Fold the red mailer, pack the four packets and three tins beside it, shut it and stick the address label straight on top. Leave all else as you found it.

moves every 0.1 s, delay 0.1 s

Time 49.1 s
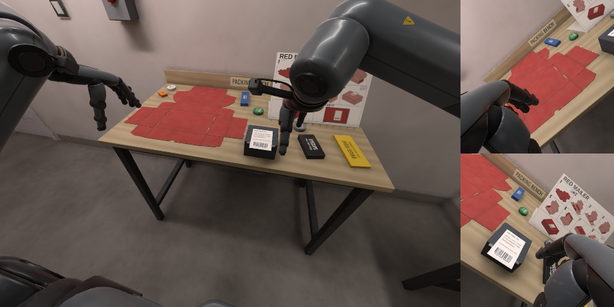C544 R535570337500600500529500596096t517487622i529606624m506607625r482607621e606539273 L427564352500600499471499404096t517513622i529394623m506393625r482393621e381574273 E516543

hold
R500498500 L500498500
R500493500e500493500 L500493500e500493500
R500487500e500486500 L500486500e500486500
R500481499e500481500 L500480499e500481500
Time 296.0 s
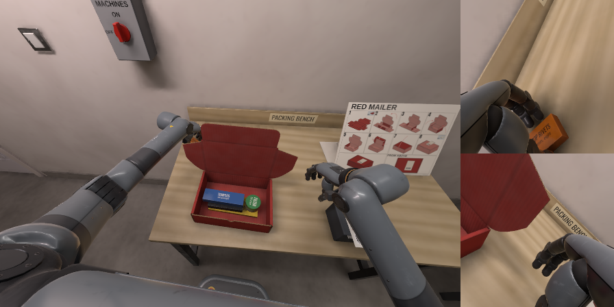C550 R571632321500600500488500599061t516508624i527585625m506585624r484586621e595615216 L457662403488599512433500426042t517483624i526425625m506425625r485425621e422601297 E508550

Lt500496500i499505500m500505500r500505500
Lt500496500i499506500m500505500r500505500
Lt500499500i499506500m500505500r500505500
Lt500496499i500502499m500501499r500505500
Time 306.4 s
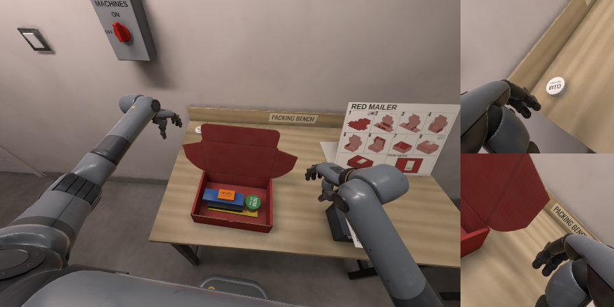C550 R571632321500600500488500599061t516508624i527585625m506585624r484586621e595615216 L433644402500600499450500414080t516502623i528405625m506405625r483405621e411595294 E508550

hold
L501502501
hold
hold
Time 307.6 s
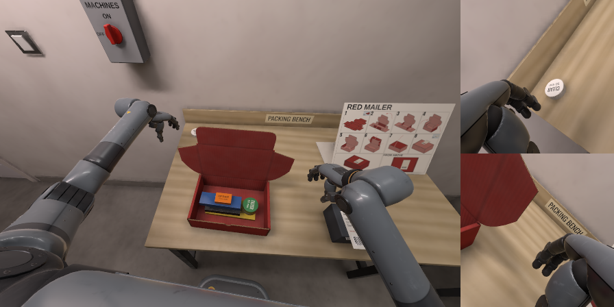C550 R573632320500600500490500600061t516508624i527585625m506585624r484586621e595615214 L429644397500600500451500413080t516502623i528405625m506405625r483405621e407597289 E508550

R503501498500501500500 L482501480500497500500 B515500481
R502500499 L479501478500497500500 B515500481
L479501478499497500500 B514500481
L480500478499497500500 B514500482
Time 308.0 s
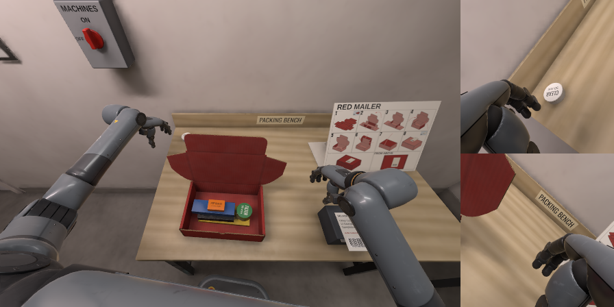C550 R575632319500600500491500600061t516508624i527585625m506585624r484586621e595615212 L421644388500600500455500411080t516502623i528405625m506405625r483405621e400599279 E508550

L481500479500497500500 B513500483
R499500501 L482500481500498500500 B511500486
R497500502500499500500 L483500483500498500500 B509500489
R496500502 L484500486500497500500 B507500492
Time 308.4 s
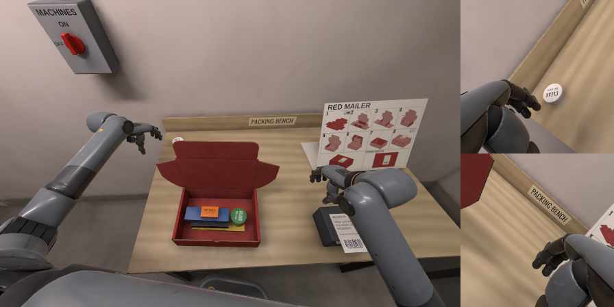C550 R574632319500600500491500600061t516508624i527585625m506585624r484586621e595615213 L413644379500600500458500409080t516502623i528405625m506405625r483405621e394599270 E508550

R495499503500499500500 L487500489
R495499504500498500500 L490499493499498500500
R494500503 L492500494
R495500502500499500500 L493499496500499500500
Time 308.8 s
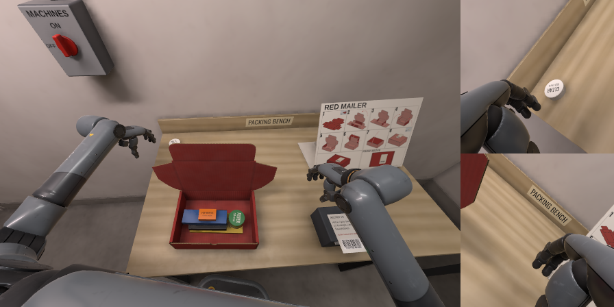C550 R572632321500600500489500599061t516508624i527585625m506585624r484586621e595615215 L408644375500600500462500408080t516502623i528405625m506405625r483405621e392599266 E508550

L496500498
hold
hold
L501500501
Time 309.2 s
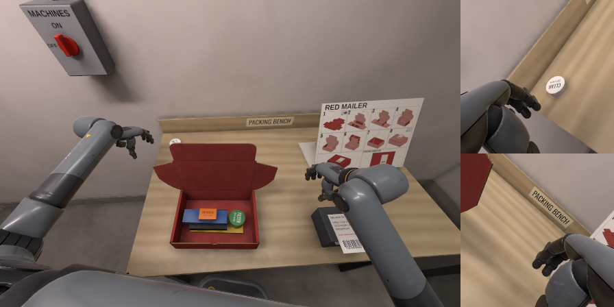C550 R571632321500600500488500599061t516508624i527585625m506585624r484586621e595615216 L406644375500600500462500407080t516502623i528405625m506405625r483405621e392599265 E508550

hold
hold
hold
L513501512500502500500
L526501525500504500500
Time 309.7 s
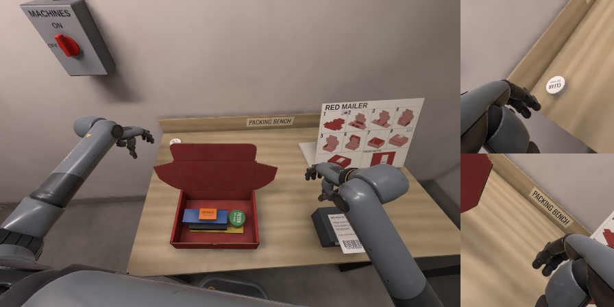C550 R571632321500600500488500599061t516508624i527585625m506585624r484586621e595615216 L406644375500600500462500407080t516502623i528405625m506405625r483405621e392599265 E508550

L531501532500505500500
L531502531500504500500
L530502530501504500500
L530501529501505500500
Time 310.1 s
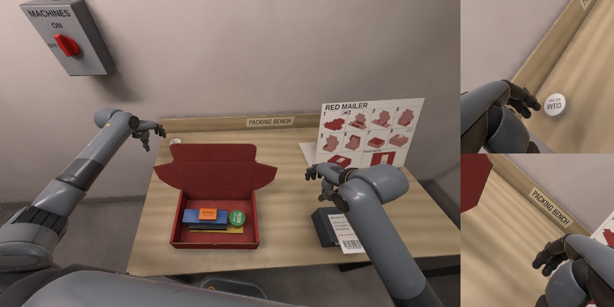C550 R571632321500600500488500599061t516508624i527585625m506585624r484586621e595615216 L419646387500600499456499410080t516502623i528405625m506405625r483405621e399599278 E508550

L530501529501505500500
L528501527501504500500
L518501517
L506500506500501500500
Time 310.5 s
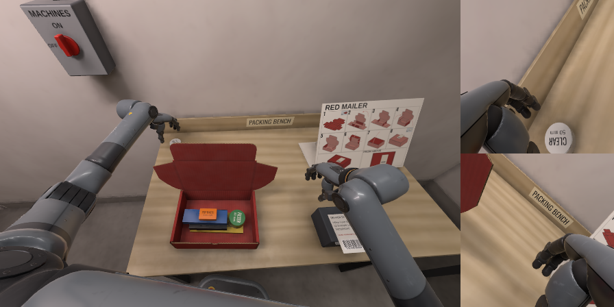C550 R571632321500600500488500599061t516508624i527585625m506585624r484586621e595615216 L432646399500600500450500413080t516502623i528405625m506405625r483405621e409597292 E508550

hold
hold
hold
hold
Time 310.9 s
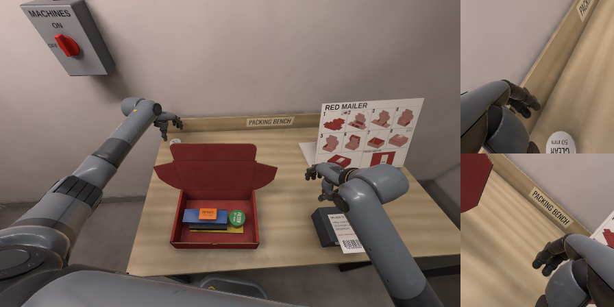C550 R571632321500600500488500599061t516508624i527585625m506585624r484586621e595615216 L433646401500600500449500414080t516502623i528405625m506405625r483405621e411596294 E508550

L499516500
L498530500
L498530500
L499521501
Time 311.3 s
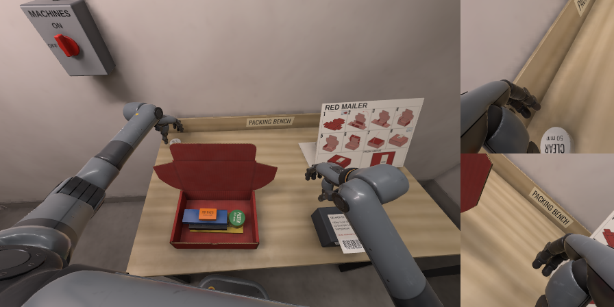C550 R571632321500600500488500599061t516508624i527585625m506585624r484586621e595615216 L433653401500600500449500414080t516502623i528405625m506405625r483405621e412597294 E508550

L500517500
L500515500
L500510500
hold
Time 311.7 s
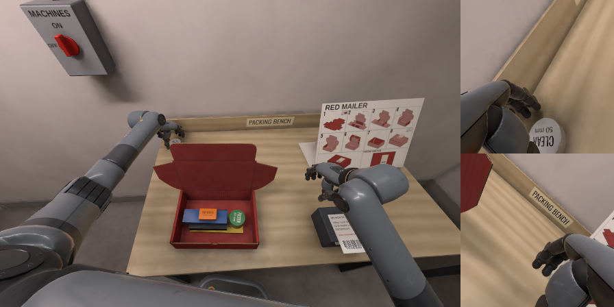C550 R571632321500600500488500599061t516508624i527585625m506585624r484586621e595615216 L433661401500600500449500414080t516502623i528405625m506405625r483405621e415599294 E508550

hold
hold
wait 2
L500499499
hold
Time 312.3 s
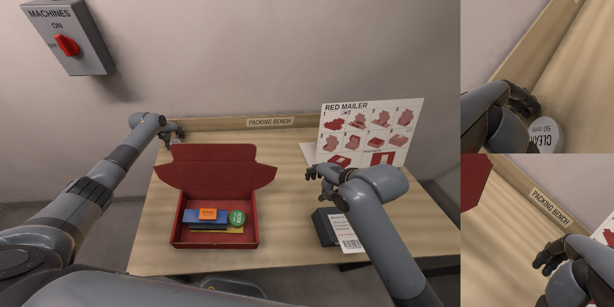C550 R571632321500600500488500599061t516508624i527585625m506585624r484586621e595615216 L433662401500600500449500414080t516502623i528405625m506405625r483405621e416599295 E508550

hold
hold
Lt500495500i500505500m500505500r500505500
hold
Lt500495500i500505500m500505500r500505500
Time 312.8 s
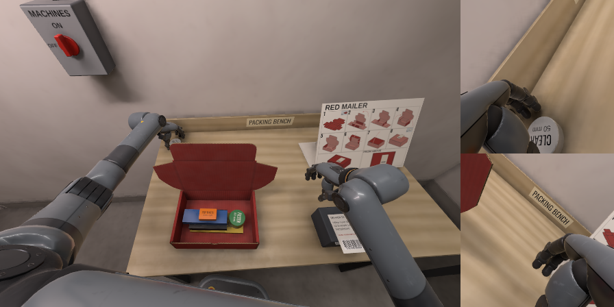C550 R571632321500600500488500599061t516508624i527585625m506585624r484586621e595615216 L433662401500600500449500414075t516499624i528408625m506408625r483407621e415599294 E508550

Lt500495500i500505500m500505500r500505500
Lt500495500i500505500m500505500r500505500
Lt500495500i500505500m500505500r500505500
Lt500495500i500505500m500505500r500505500
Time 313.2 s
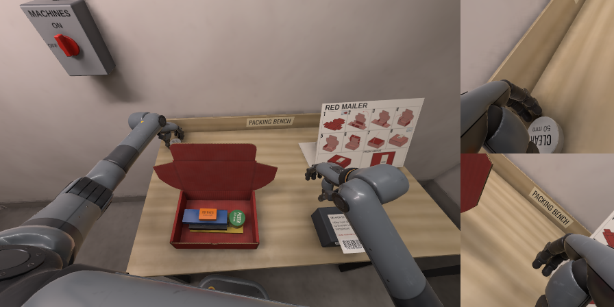C550 R571632321500600500488500599061t516508624i527585625m506585624r484586621e595615216 L433662401500600500449500414064t516494624i527414625m506413625r484413621e415599294 E508550

Lt500496500i500505500m500505500r500505500
Lt500496500i500505500m500505500r500505500
Lt500496500i500505500m500505500r500505500
Lt500496500i500505500m500505500r500505500
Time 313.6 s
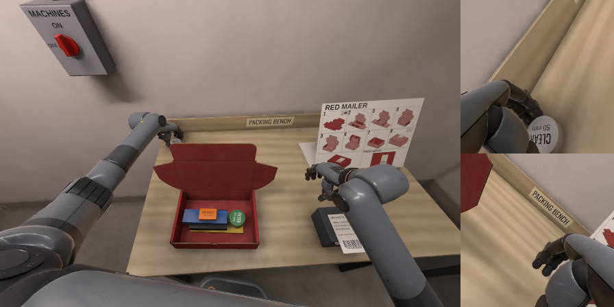C550 R571632321500600500488500599061t516508624i527585625m506585624r484586621e595615216 L433662401500600500449500414052t517489624i527420625m506420625r484420621e415599294 E508550

Lt500499500i500501500m500501500r501506500
Lt501491499i500504499m500501499
Lt501483498i499508499m500503499
Lt502478497i499511499m500506499
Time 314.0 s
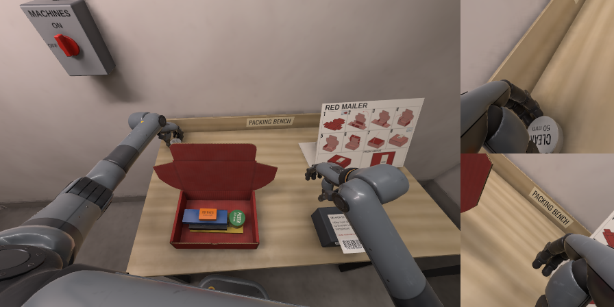C550 R571632321500600500488500599061t516508624i527585625m506585624r484586621e595615216 L433662401500600500449500414050t517488623i526421625m506421625r485426621e415599294 E508550

hold
Lt502479497i499514498m500509498r500502500
hold
hold
hold
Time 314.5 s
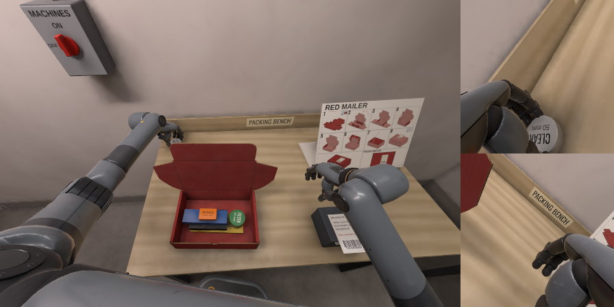C550 R571632321500600500488500599061t516508624i527585625m506585624r484586621e595615216 L433662401500600500449500414048t516486623i526421625m506421625r485428621e415599294 E508550

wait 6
L500496500
L500490500
L500480500
L500472499
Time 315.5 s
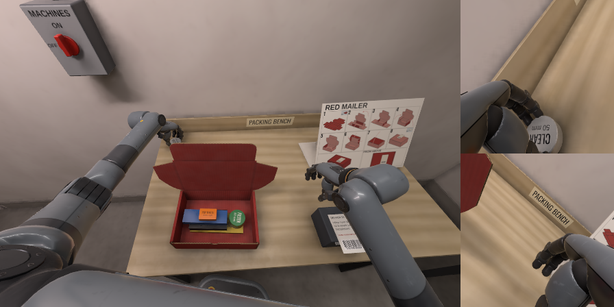C550 R571632321500600500488500599061t516508624i527585625m506585624r484586621e595615216 L433660401500600500449500414048t516486623i526421625m506421625r485428621e415599294 E508550

L500465499
L500464499
L501477500500500500500
hold
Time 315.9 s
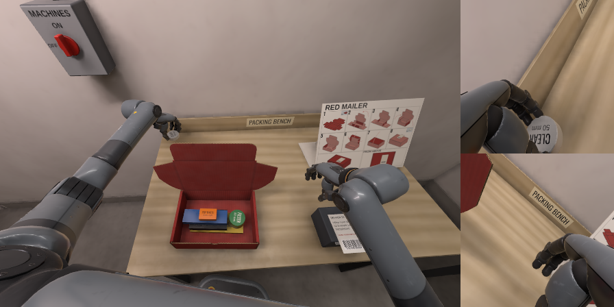C550 R571632321500600500488500599061t516508624i527585625m506585624r484586621e595615216 L433646401500600500449500414048t516486623i526421625m506421625r485428621e410596293 E508550

hold
L500500500
L500499500t504479497
hold
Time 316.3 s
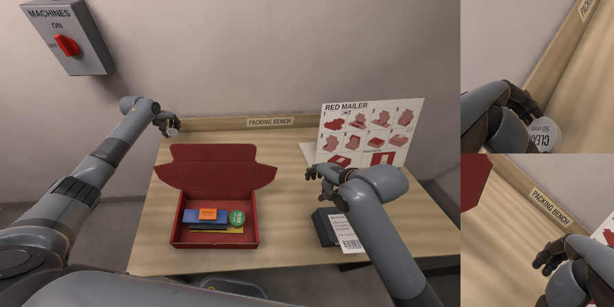C550 R571632321500600500488500599061t516508624i527585625m506585624r484586621e595615216 L433645401500600500449500414048t516486624i526422625m506421625r485428621e410596293 E508550

R500497500e500497500 L500496500e499496500
R500490500e500490500 L500490500e499489500
R500481500e500482500 L500481500e499482500
R500475499e501478501 L500475499t501478496e499478500
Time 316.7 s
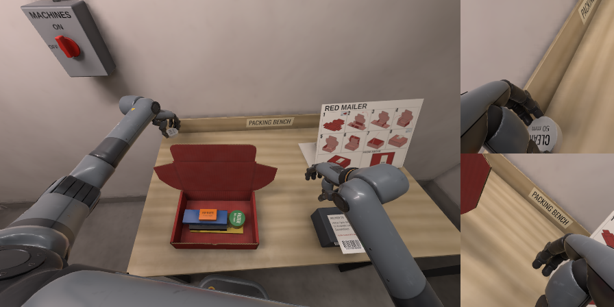C550 R571632321500600500488500599061t516508624i527585625m506585624r484586621e595615216 L433644401500600500449500414048t518486624i526422625m506422624r485428621e410596293 E508550

R500474499e501478502 L500474499e499478500
R500477500e500479501 L500477500e500479500
R500479500e500479500 L500478500e500479500
R500483500e499479498 L500482500e500480500
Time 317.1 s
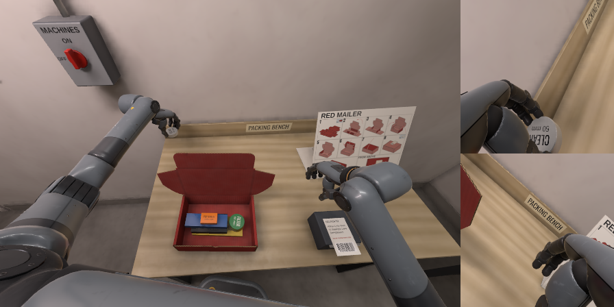C550 R571630321500600500488500599061t516508624i527585625m506585624r484586621e595614217 L433643401500600500449500414048t517486624i526422625m506421625r485428621e410594293 E508550

R500490500e499484497 L499490500e501485500
hold
hold
hold
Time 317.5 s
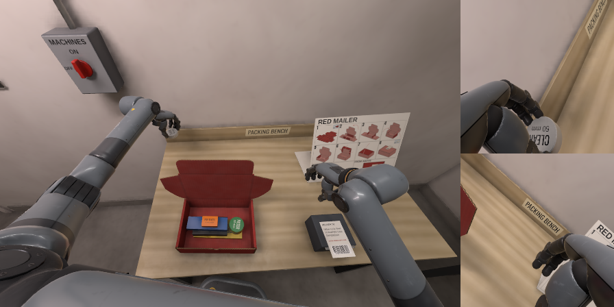C550 R571632321500600500488500599061t516508624i527585625m506585624r484586621e595615216 L433645401500600500449500414048t517486624i526422625m506421625r485428621e410596293 E508550

hold
hold
B496500500
B486500500
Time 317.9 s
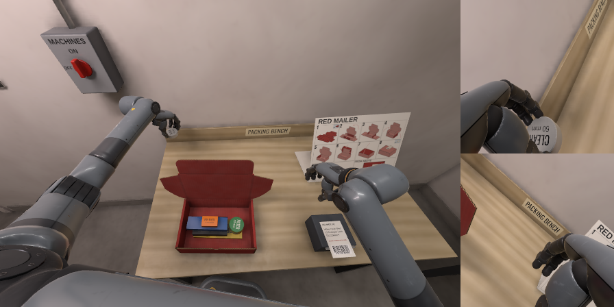C550 R571632321500600500488500599061t516508624i527585625m506585624r484586621e595615216 L433645401500600500449500414048t517486624i526422625m506421625r485428621e410596293 E508550

B472500501
B459500502
B448500502
B442500502
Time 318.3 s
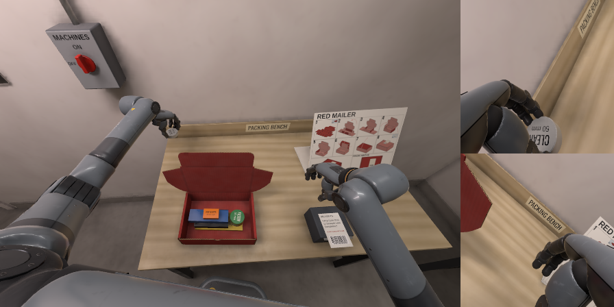C551 R571632321500600500488500599061t516508624i527585625m506585624r484586621e595615214 L432645400500600499449499414048t517486624i526422625m506421625r485428621e410596291 E508550

L500498498 B439500502
B440500502
B444500502
B452500501
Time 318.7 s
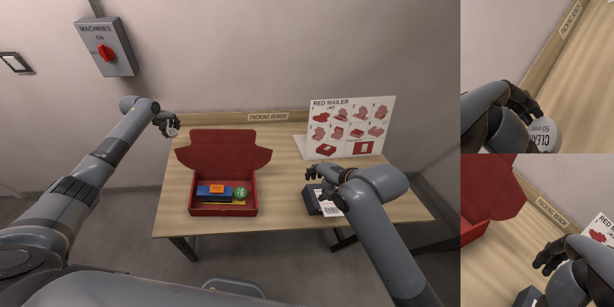C550 R571632322500600500488500599061t516508624i527585625m506585624r484586621e595615217 L433644401500600500449500414048t517486624i526422625m506421625r485428621e410596294 E508550

B463500501
B476500500
hold
hold
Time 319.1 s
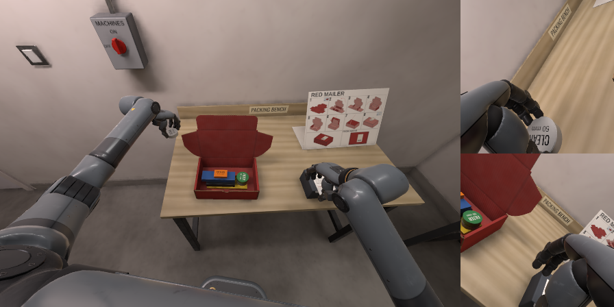C550 R571632322500600501488499599061t516508624i527585625m506585624r484586621e595615217 L433644401500600501449501414048t517486624i526422625m506421625r485428621e410596294 E508550

R501502504
hold
hold
hold
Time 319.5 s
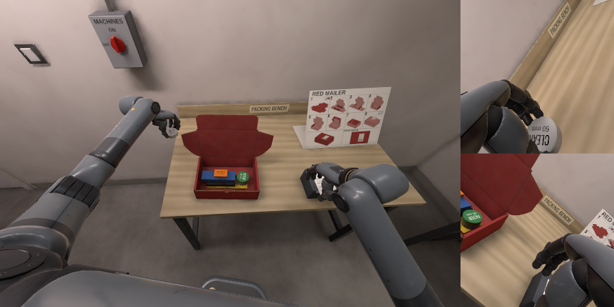C550 R571632321500600500488500599061t516508624i527585625m506585624r484586621e595615215 L433645400500600500449500414048t517486624i526422625m506421625r485428621e410596292 E508550

hold
hold
hold
hold
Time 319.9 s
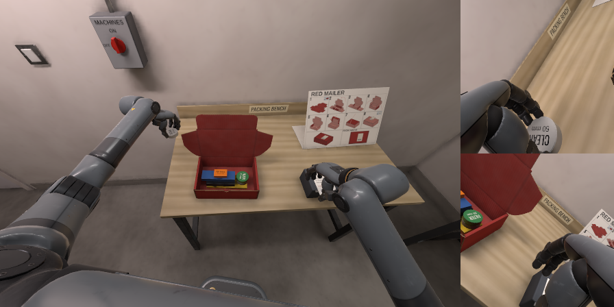C550 R571632321500600500488500599061t516508624i527585625m506585624r484586621e595615216 L433644401500600500449500414048t517486624i526422625m506421625r485428621e410596293 E508550

L492508481500498500500
L486515462500496500500
L492513452
L504506449500499500500
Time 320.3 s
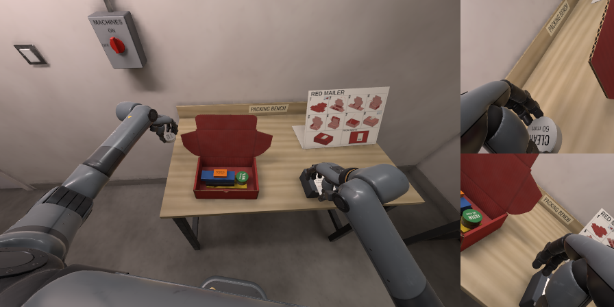C550 R571632321500600500488500599061t516508624i527585625m506585624r484586621e595615216 L430647395500600500451500413048t517486624i526422625m506421625r485428621e405599285 E508550

L513503448500499500500
L517502450499499500500
L521501454499499500500
L524502461499499500500
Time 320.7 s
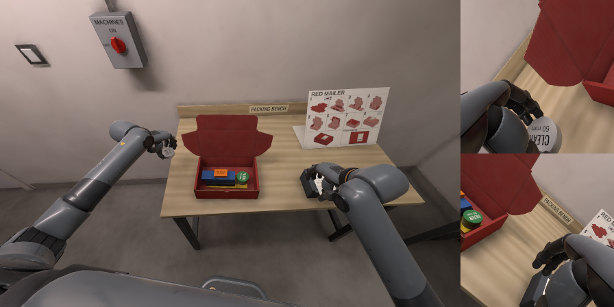C550 R571632321500600500488500599061t516508624i527585625m506585624r484586621e595615216 L433649374500600501454501411048t517486624i526422625m506421625r485428621e397605265 E508550

L530503469
L536503477499499500500
L543503486t501479496m500508499
L548503493
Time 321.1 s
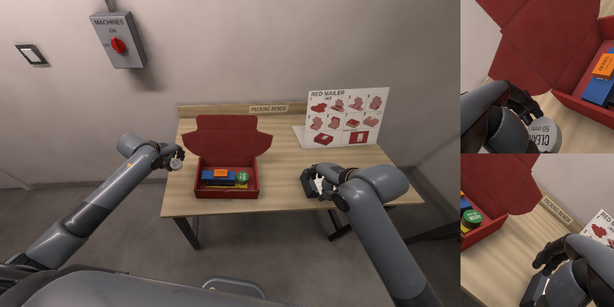C550 R571632321500600500488500599061t516508624i527585625m506585624r484586621e595615216 L444650359500600501455500411048t517486624i526422625m506421625r485428621e399609256 E508550

L551503498
L552503501
L552503502
L553503501
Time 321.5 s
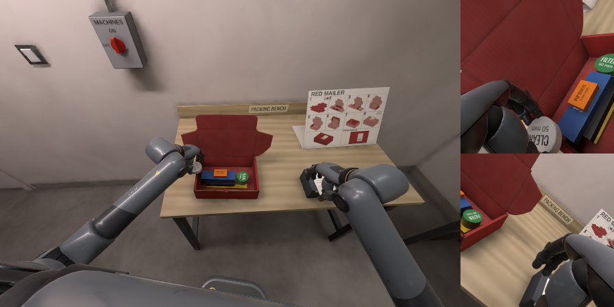C550 R571632321500600500488500599061t516508624i527585625m506585624r484586621e595615216 L467651356500600500456499410048t515486623i526422625m506421625r485428621e408615261 E508550

L553503501
L553503501501499499500
L553503501
L553503501
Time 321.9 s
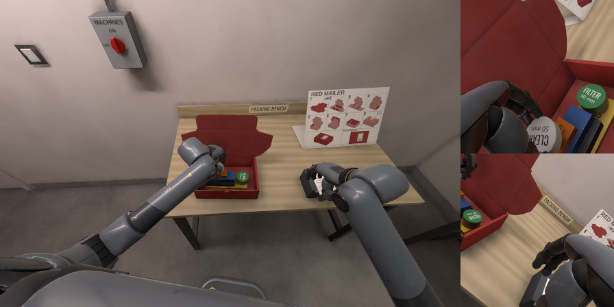C550 R571632321500600500488500599061t516508624i527585625m506585624r484586621e595615216 L490653356500600500456500410048t515486623i526422625m506421625r485428621e422619268 E508550

L550505502
L543509501
L527520501
L512528500t504479497m500509498
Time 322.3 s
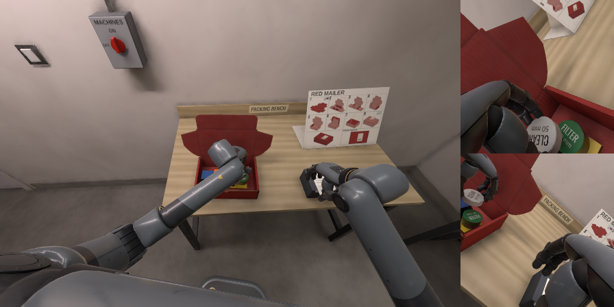C550 R571632321500600500488500599061t516508624i527585625m506585624r484586621e595615216 L511655357500600500457500410048t515486623i526422625m506421625r485428621e436621274 E508550

L502527499500500500500
L499518500
L499509500
L499503500
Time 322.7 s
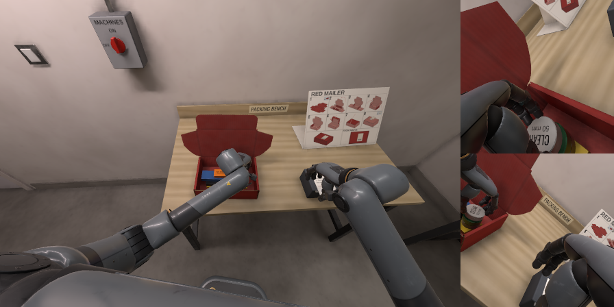C550 R571632321500600500488500599061t516508624i527585625m506585624r484586621e595615216 L515666357500600500457500410048t517486624i526422625m506421625r485428621e440621273 E508550

hold
L499503500
Lt501484498i499509499m500506499
L499501500t500494500i500503500m500502500
L499500500t500501500i500499500m500499500r500499500
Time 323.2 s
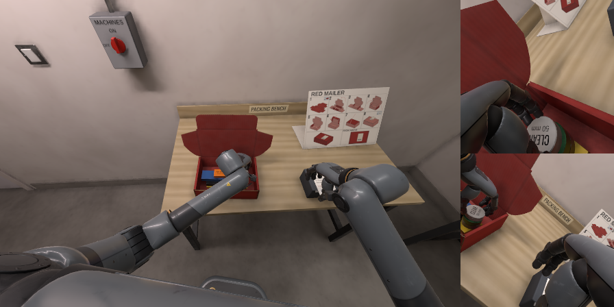C550 R571632321500600500488500599061t516508624i527585625m506585624r484586621e595615216 L515666357500600500457500410048t517486624i526422625m506422625r485428621e439621273 E508550

L499500500t500501500i500499500m500499500r500498500
Lt500501500i500498500m500498500r500497500
Lt500502500i500498500m500498500r500497500
Lt500505500i501494500m500494500r499493500
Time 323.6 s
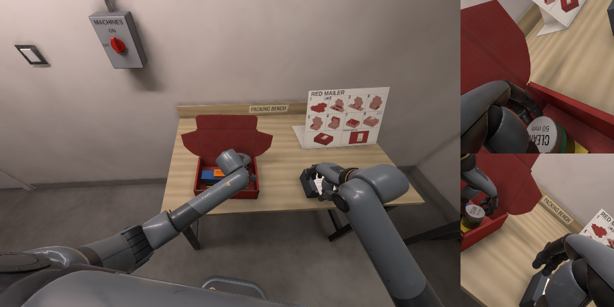C550 R571632321500600500488500599061t516508624i527585625m506585624r484586621e595615216 L515666357500600500457500410053t517489624i527420625m506419625r485426621e439621273 E508550

Lt500510500i501490500m500490500r499484500
Lt500508500r499485500
hold
Lt500501500
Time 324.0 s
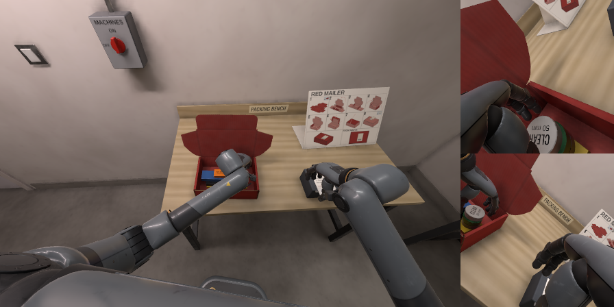C550 R571632321500600500488500599061t516508624i527585625m506585624r484586621e595615216 L515666357500600500457500410071t517497624i527410625m506410625r484410621e439621273 E508550

hold
hold
R499498505502493498500t501506500i499494500m500494500r501494500 L500487499t500495500i500505500m500506500r501506500
R498497510504485496500t501511500i499489500m500489500r501489500 L498475499t500489500i499511500m500511500r501511500
R498496513505482495500t500512500i499489500m500489500r501489500 L489471500500499500500t500489500i499511500m500512500r501512500
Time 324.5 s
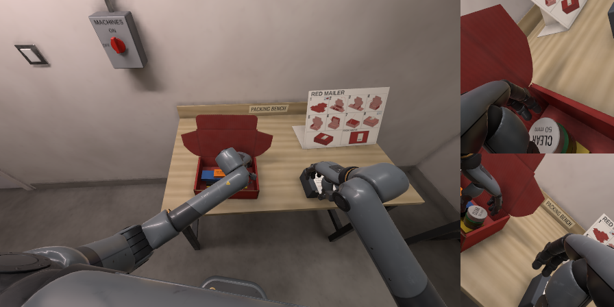C550 R571631323502600502481498598055t517510624i527582625m506582625r484582621e596615217 L515662357500600500457500410066t517495624i527412625m506412625r484412621e439621273 E508550

R499496513505482496500t500510499i500495500m500498500r500495500 L476473500500498500500t500489500i499511500m500512500r501512500
R498496513505482496500t500499500m500499500 L462480500500498500500t500490500i500505500m500506500r500505500
R497496512505483495500t500499500i500499500r500499500 L451488500500497500500t500498500i500505500m500505500r500505500
R497496512505483495500t501513498i499491499m500494499 L446492500500497500500t500498500
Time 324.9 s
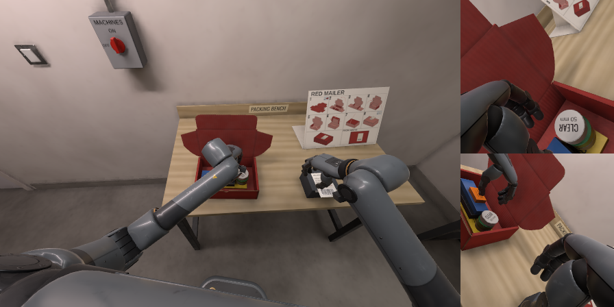C550 R570630328506599510458494591038t517520623i526574625m506576625r485575621e601611221 L505653357500600500459500409042t517483624i526424625m506425625r485424621e432621272 E508550

R498496512505482496500t500502500i500499500m500498500 L446492500500497500500t500498499i500503499m500502499r500502500
R499497512505482496500t500508498i500496499m500497499r500499500 L447492500499497500500t501488498i499507499m500504499e468493486
R499496512505483496500t500494501i500504501m500501501 L448492500499497501500t500499500i500501500m500500499
R499496512505483496500 L447492501500496501500t500501500i500498500m500499500
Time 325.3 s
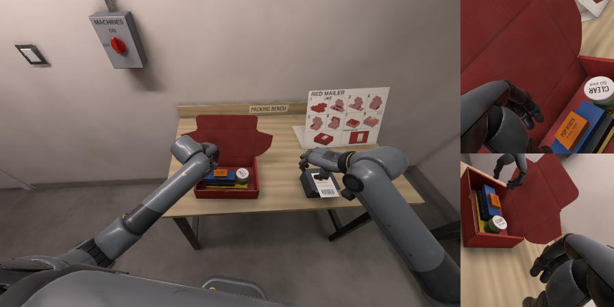C550 R570629334510598519435492576030t517525623i526570624m506572624r485574621e607607226 L482649357501600500463501407033t517478623i526429624m506428624r485427621e419619265 E508550

R498496512505482495500t500495501i500503500 L446493501500496500500t500504501
R498497512505482495500 L446492500500497500500
R499496512505482496500 L446492500499497500500
R499496512505483496500 L447492500499497500500
